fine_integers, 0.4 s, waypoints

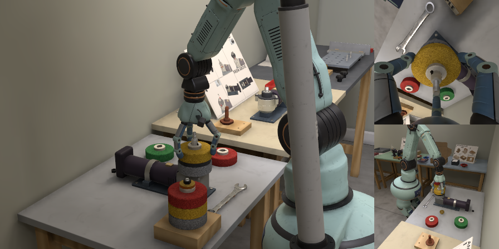R 335 -97 151, 1 1 -100, 98 19 1, 92, tips 0 -54 146, 46 26 146, -48 27 147. Base. Camera -313 1078 747, 46 -81 -36, -87 -49 -2
33502,-9749,15103,19930,24272,151,9235,0,-5445,14623,4611,2617,14630,-4781,2729,14650,0,0,0

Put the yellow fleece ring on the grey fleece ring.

33457,-9790,14060,19936,24273,149,7770,0,-3236,14341,1517,1079,13932,-1649,1127,14051,-20,20,0
